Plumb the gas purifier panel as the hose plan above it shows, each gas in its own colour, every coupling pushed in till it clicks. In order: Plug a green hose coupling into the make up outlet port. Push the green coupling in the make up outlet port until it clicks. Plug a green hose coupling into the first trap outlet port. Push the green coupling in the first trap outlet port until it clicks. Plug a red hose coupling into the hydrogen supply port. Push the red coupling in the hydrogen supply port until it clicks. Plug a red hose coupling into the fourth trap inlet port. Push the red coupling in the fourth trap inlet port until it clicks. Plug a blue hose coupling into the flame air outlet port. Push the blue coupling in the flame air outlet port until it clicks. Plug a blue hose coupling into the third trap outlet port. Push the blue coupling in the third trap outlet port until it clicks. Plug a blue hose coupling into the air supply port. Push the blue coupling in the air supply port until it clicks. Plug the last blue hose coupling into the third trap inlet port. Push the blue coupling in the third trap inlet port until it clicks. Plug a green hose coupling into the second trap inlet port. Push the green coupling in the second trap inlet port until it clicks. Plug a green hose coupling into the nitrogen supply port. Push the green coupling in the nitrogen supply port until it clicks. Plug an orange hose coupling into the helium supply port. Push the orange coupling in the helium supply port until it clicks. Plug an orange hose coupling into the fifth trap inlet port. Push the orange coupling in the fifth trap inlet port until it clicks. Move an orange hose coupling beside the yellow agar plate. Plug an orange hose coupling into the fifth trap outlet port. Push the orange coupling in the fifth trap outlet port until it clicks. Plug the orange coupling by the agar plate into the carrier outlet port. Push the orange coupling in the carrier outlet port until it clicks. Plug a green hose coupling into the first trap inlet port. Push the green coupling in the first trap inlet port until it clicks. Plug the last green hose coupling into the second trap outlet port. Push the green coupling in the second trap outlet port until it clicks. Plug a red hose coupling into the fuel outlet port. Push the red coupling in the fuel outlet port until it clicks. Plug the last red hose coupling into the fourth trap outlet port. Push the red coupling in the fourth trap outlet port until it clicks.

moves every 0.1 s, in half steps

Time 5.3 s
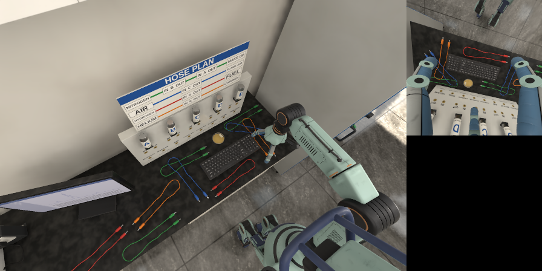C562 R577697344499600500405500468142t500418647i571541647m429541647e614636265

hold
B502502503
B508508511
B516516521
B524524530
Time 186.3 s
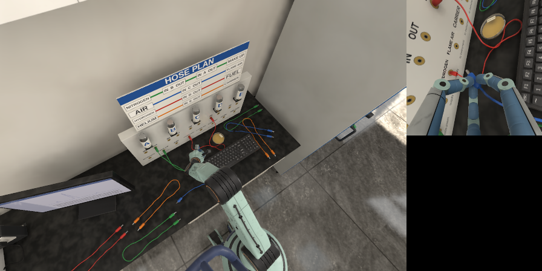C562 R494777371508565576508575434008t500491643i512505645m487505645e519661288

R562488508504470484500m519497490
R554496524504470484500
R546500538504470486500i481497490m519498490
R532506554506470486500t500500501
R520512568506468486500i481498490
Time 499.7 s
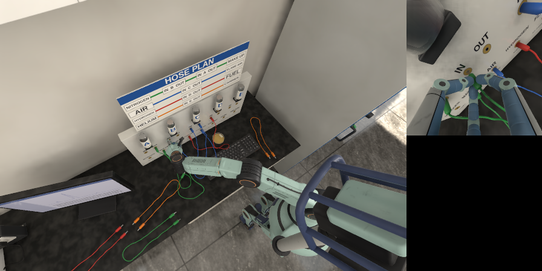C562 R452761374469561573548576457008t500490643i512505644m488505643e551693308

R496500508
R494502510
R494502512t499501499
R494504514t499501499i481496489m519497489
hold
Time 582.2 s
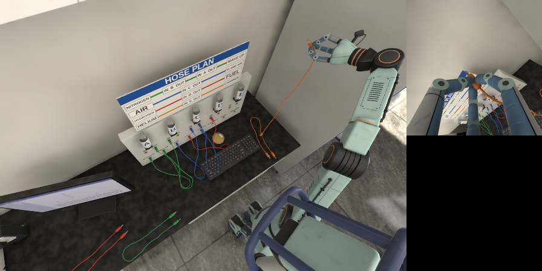C562 R615627423442532575520595475008t500490642i512504644m487505644e618643305

R460594494482498492500
R448592486484498492500t500501499i487497494m513497494
R442590482486498492500
R442590482488500490500i487498494
R444592482490502490500m513498494
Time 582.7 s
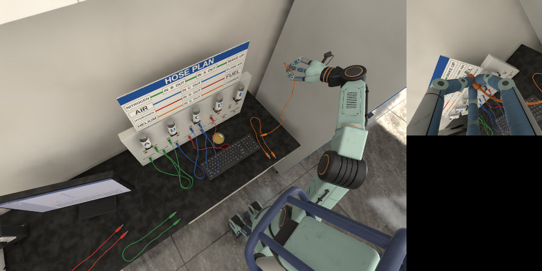C562 R600653419445545570526589464008t500490642i512504644m487505644e608638296

R448596482490504492500
R454598484492506494500t500501500
R460602486492508496500i487498493
R466604490494510496500
R472606494494510496500
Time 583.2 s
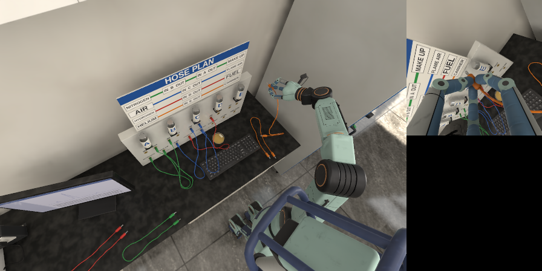C562 R590678416451551571527586457008t500490642i512504644m487505644e602636288

R476608496494510496500
R480608498494510496500
R482608502494510494500i487499494
R484608506492510494500
R486608508490508494500
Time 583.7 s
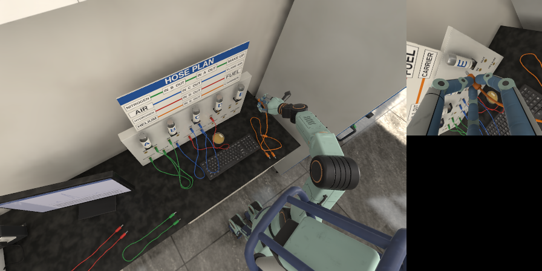C562 R584711417461558572526582448008t500490642i512504644m487505644e600637293

R488606512490504494500m514499494
R488608516492500494500i486499493
R488608520492498494500
R486606524492498496500m514498493
R484604528494498496500
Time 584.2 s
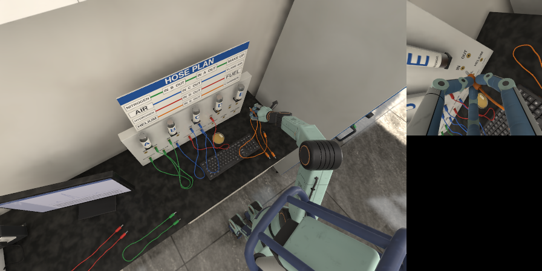C562 R581741422463565566530576442008t500490642i512505644m487505644e600646310

R484602530494496496500
R482602536496496498500
R480600540498496498500
R476596544498496498500t500499500
R472594548
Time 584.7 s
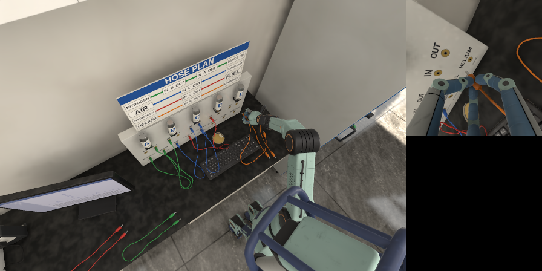C562 R575769433462569562534573441009t500490642i512505644m487505644e598662331

R474584546500498500500
R476570542
R480550534502498498500t500503499i489496494m512496494
R486532522
R492516512502500500500t500502499
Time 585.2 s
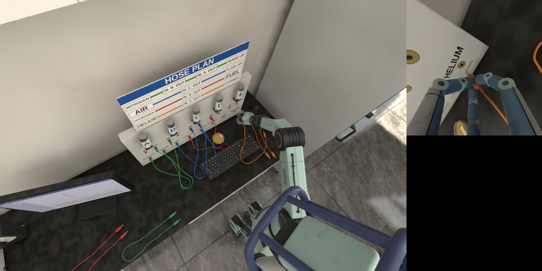C562 R570784442462569562536572441008t500490642i512504644m487505644e595679342

R498508506i488497494
R500502504
R500500502
hold
hold
hold
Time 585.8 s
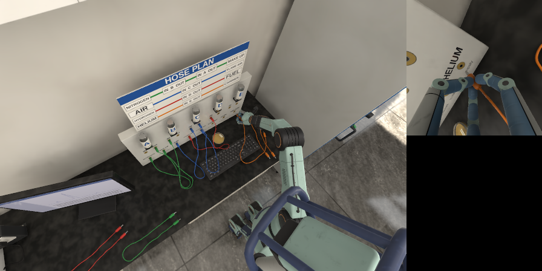C562 R569785443462569562536573442008t500490642i512504644m487505644e595680343

R494500510504500502500t500503499i486496493m514496493
R490500520506500504500t500504498i484496491m515495491
R490500518m516495491
R492500512502500502500
R494500508
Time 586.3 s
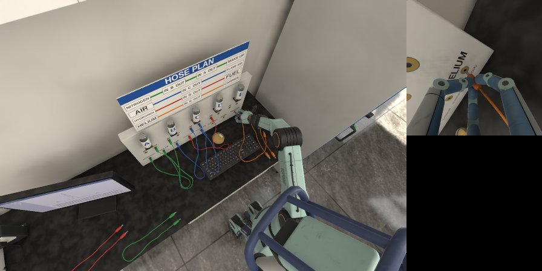C562 R567785446461566564534575444007t500491642i512503644m487504644e594682344

R496500506
R498500506i484496491
R498500504
Rm516496491
hold
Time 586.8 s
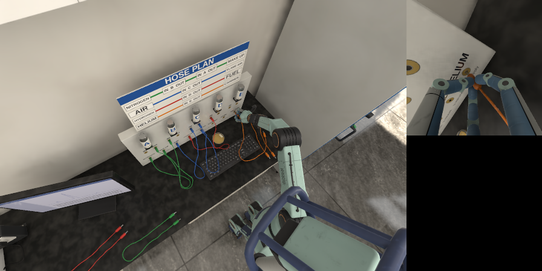C562 R567785447461566564534575444007t500491641i512503644m487504644e594683345

hold
R500500502i484497491
R498500504
R496500508
R494502510m517496492
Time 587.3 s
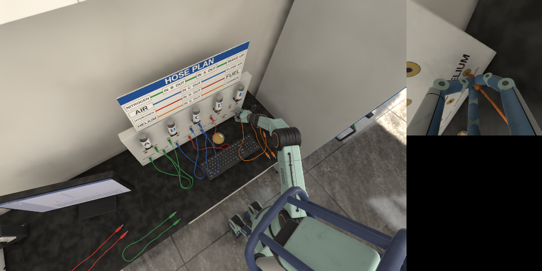C562 R566785448461566564534575444006t500492641i511503643m487505644e594684345

R492502512m517496491
R492502512t500501500i484498492
R492502510m516494491
hold
hold
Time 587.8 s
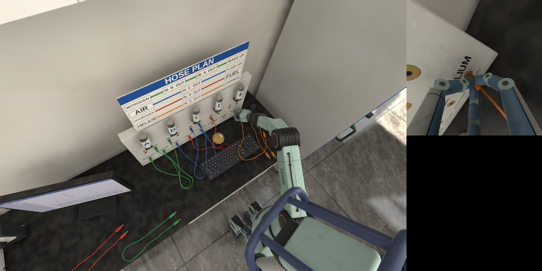C562 R565785449461566564534575444005t500493641i511503643m487506644e594685346

R498502502i488497494m513495493
R500502498i496499498m505498498
R502502498t500499500i501501500m499501500
R504502494t500499500
R512498480
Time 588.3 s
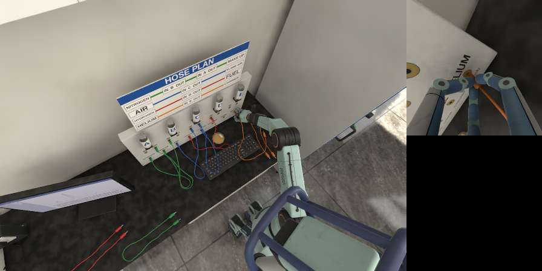C562 R566785448461566564534575444009t500492641i513503643m485506644e594684345

R518494468
R512494476
R504498490t500494503i502503502m499501502
Rt500492504i504504503m498502502
Rt500495505i500503503m500501502
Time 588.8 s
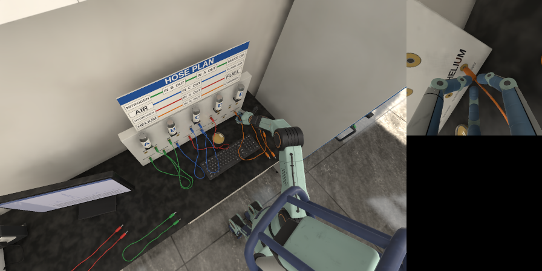C562 R568784444461566564534575444016t500486644i515507645m485508646e595681343

Rm502499501
Rt500502502i497499501m503499501
Rt500504500i496498500m504498500
Rt500505500i496498500m504498500
Rt500505500i495497500m504498500
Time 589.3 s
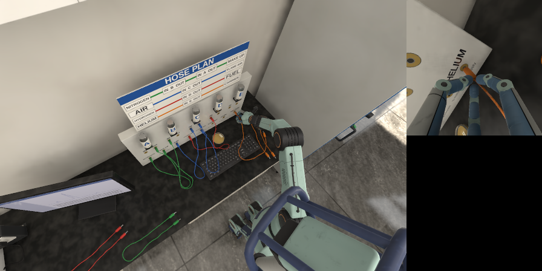C562 R568784444461566564534575444007t500489647i510506647m489506647e595681344

Rt500505500i496497500m504498500
Rt500505500i495497500m504498500
Rt500505500i495497500m504497500
Rt500506500i495497500m505497500
R498500502t500507499i494496499m505497499
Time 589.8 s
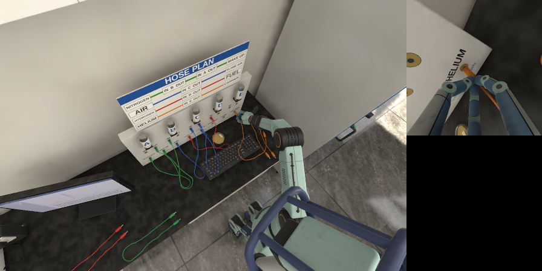C562 R568784444461566564534575444000t500494648i507505648m492505648e595681343

R494498510i493495498m507496499
R490496516t500504498m507495498
R488494518t500509496i490493494m509494495
R486492522t500511495i488490492m511491493
R484494526502500500500m511490492
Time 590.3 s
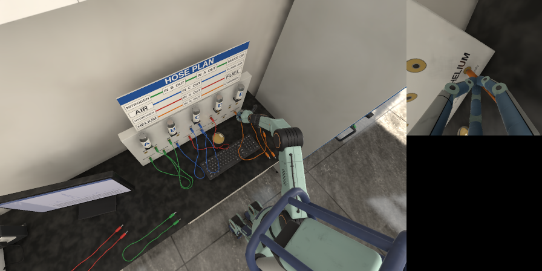C562 R567783446461566564534575443000t500498648i506509650m493509650e594682344

R484496526
R482496524t500507496
R482498524
hold
Ri487486492
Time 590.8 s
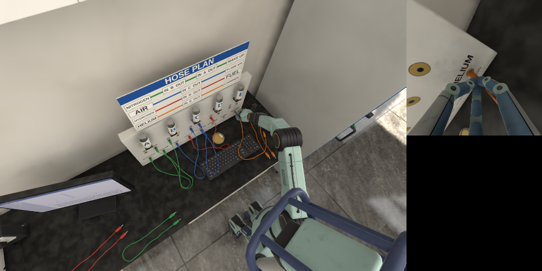C562 R566782448462567564535574443001t500500647i507510650m492511650e594682344

hold
hold
hold
hold
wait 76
R496500506t500505497i486488492m513488492
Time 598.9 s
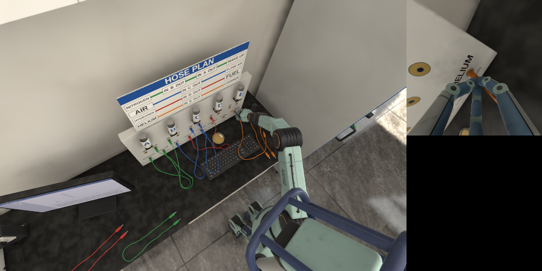C562 R566782447462567564535574443001t500500647i507510650m492511650e594682344

R504500494t500499499i492491494m507492494
R510494484t500487500i504498496m497498496
R516484476t500480500i512503497m489503498
R518478472t500483500i513504498m488504499
R516474476
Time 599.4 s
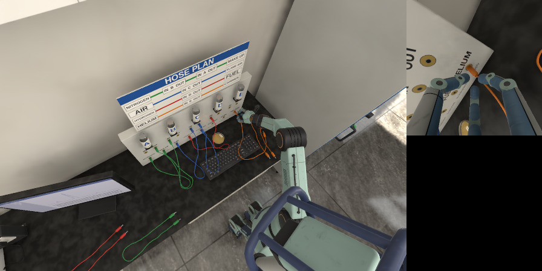C562 R569779443461566565534575444019t500482647i514509646m486509646e595676341

R512472480i505502500
R510470482
R506478490
hold
hold
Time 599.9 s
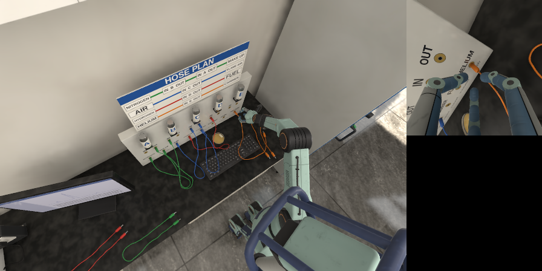C562 R572773439461566565534575444028t500478647i519511646m481511647e596671337

hold
R512486484500504500500
R528470464500506500500
R548468444500512500500
R564474432500518500500
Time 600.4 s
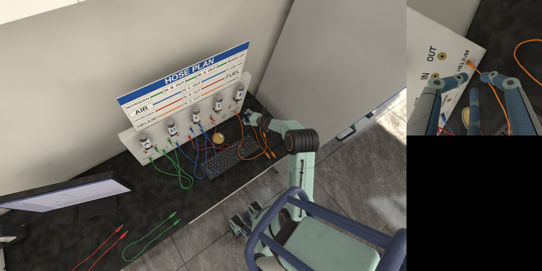C562 R579768430466565567530576442028t500478647i519511646m481511647e598663332

R576484428500518500500
R580498430500518500500
R580510434500518500500
R582518434498518500500
R582528438498518500500
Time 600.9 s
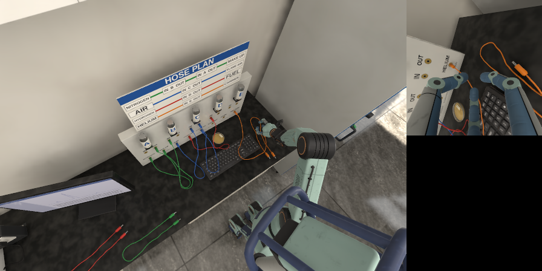C562 R602769411477565572519576438028t500478647i519511646m481511647e604654323

R580538442500518500500
R574552450500520500500
R568564458500522500500
R550568474500518498500
R532566488500512498500
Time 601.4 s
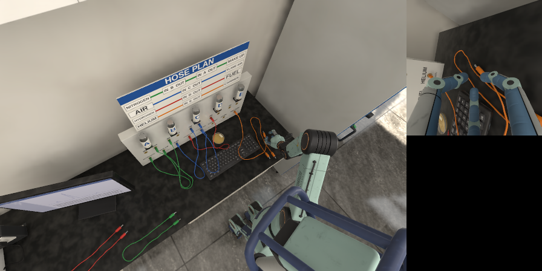C562 R620785401490565575508576436028t500478647i519511646m481511647e612660329

R516552498500508500500
R506534502
R500518502
R498508502
hold
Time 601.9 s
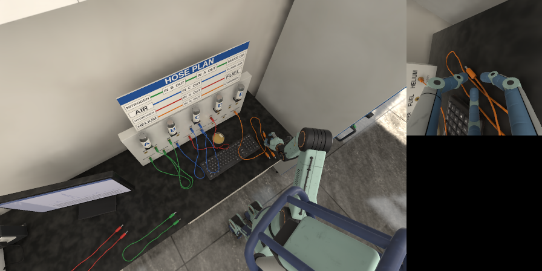C562 R621791401492565576507576435028t500478647i519511646m481511647e614667335

hold
R500500500
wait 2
R496504530
R492506558
R490508568500498500500
R490508566
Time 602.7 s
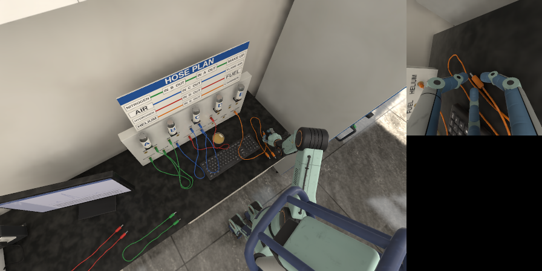C562 R620793411491565576507576436028t500478647i519511646m481511647e613670337

R490506566
R490508560
R494514538
R498520512
R500520500
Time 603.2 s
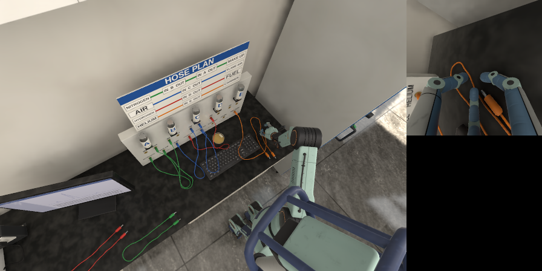C562 R618796424491565576507576435028t500478647i519511646m481511647e611677342

R500518498
R500510500
R500506500
R494506500
R486504498i500502501
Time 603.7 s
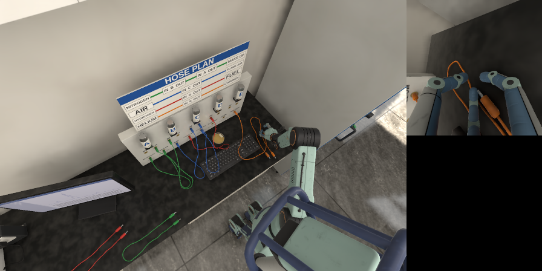C562 R617798423491565576507576436026t500478647i519509646m482509646e611679343

R484504496m499503501
R488504492
R496504480i499504500
R502504468m498504501
R504502462i500505501
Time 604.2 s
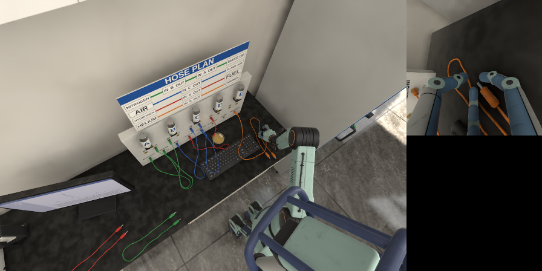C562 R615799419491564576507576436025t500478647i518509646m482509646e610677342

R506502462m498505501
R506504466i501505501m498505501
R506504470t500501500i500503501m500503501
R504508480t500505498i496499498m505499498
R502512490t500508497i491496497m509496497
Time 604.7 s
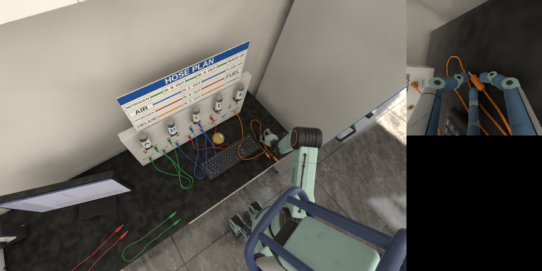C562 R616799412491564576507577436024t500480647i518509646m481508646e611675341

Rt500511495i488494494m513495494
R502508496i489496495m512497495
R502508498t500506498i491497496m511498496
hold
R500508500
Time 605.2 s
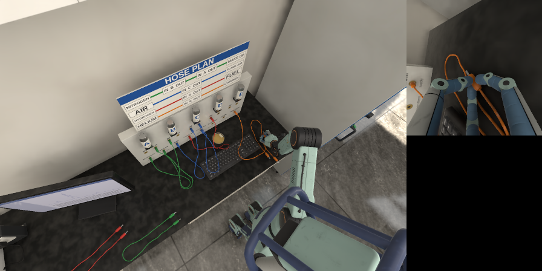C562 R616800411491565576507576436009t500489643i512504643m486502644e611676341

R500510500t500504498i491498496m511499496
hold
R502508500
R502502500
R500492500
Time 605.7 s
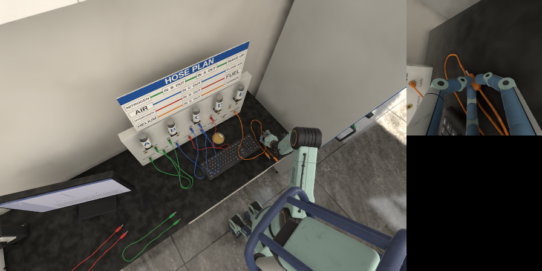C562 R616800411491564576507577436009t500488643i512503643m486502644e612676341

R500480500
R500468500i490497496
R502460500t500503499
R500462500
R500474500
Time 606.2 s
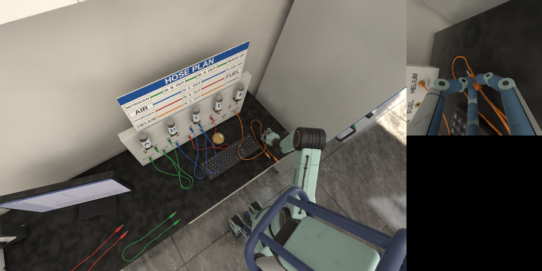C562 R616792411491565576507576436008t500491642i512504644m487503644e611669337

R500488500m511498495
hold
hold
hold
R502500502
R508500502
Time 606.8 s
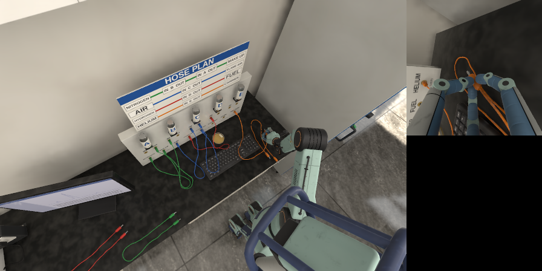C562 R617790411491565576507576436008t500491643i512504644m487504644e611668336

R512502502
R512502502
R510504504
R508506504
R508508502
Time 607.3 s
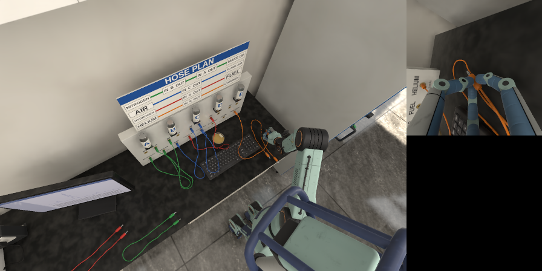C562 R619791412491565576507576436008t500491643i512504644m487503644e613669337

R508506502
R508506502
R510506502
R508508502
R506508502
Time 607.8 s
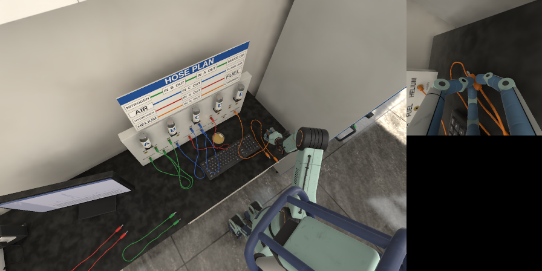C562 R622793412491565576507576436008t500491643i512504644m487503644e614671338

R506510502
R506510502
R504510502
R504510500
hold
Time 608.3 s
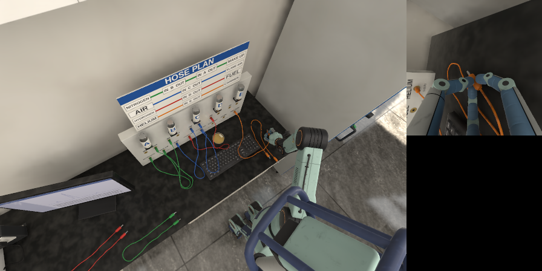C562 R623796413491565576507576436008t500491643i512504644m487503644e615674339

hold
hold
R500510500
R500518500
R500516500i489497494
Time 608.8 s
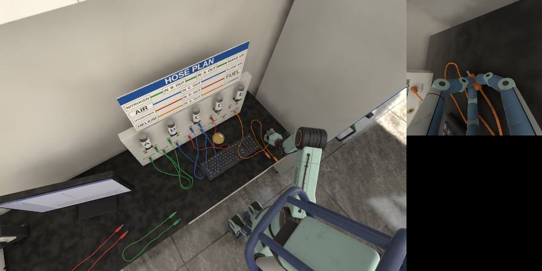C562 R623798413491565576507576436008t500491643i512504644m487503644e616675340

R500512500t500502499i492498496m508498496
Rt500501500i497499499m503499499
Rt500499500i501501500m499501500
Rt500497500i503502500m497502500
Rt500496500i503502500m497502500
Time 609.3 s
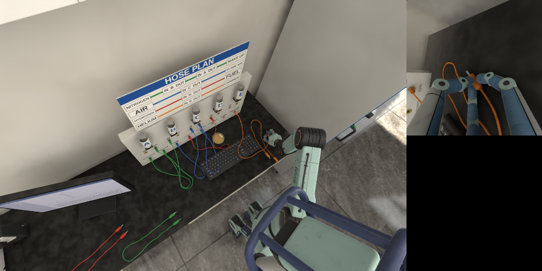C562 R623799413491565576507576436010t500490643i514505645m485504645e616677341

hold
Rm499501500
Rt500499500i502501500
hold
R500498500i502502501
R500492500
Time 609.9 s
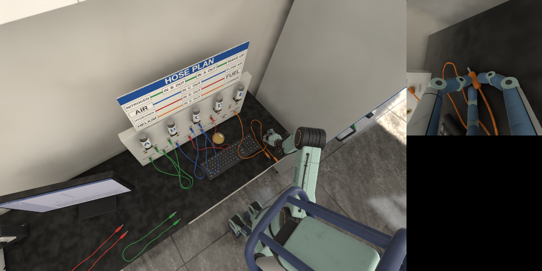C562 R623799413491565576507576436016t500487643i516506644m483506644e616676341

R500480500t500498501m500501500
R502470498t500495502i501502501m499503501
R510472482t500494503i501503501m498504502
R518482466t500494503i502503501m498504502
R522486462
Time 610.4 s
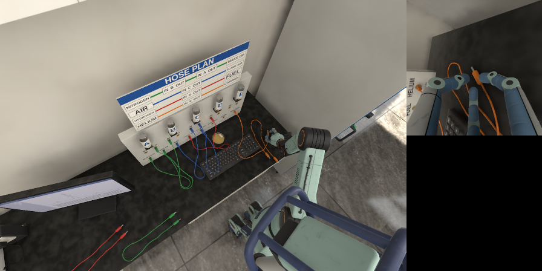C562 R625793409491565576507576436024t500481646i518510646m482509646e617671337

R520488466
R514494478t500499500
R506498490t500499500
hold
hold
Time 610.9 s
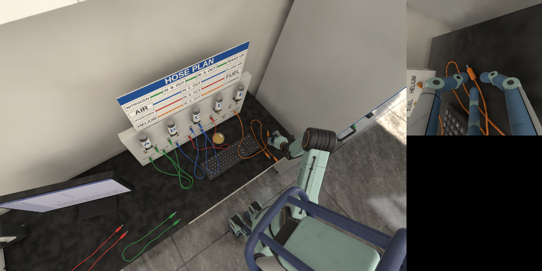C562 R628792404491565576507576436027t500478646i519510646m481510646e619668335

hold
R490506518500512500500
R480514536500522500500
R480514536498520500500
R490506518498512500500
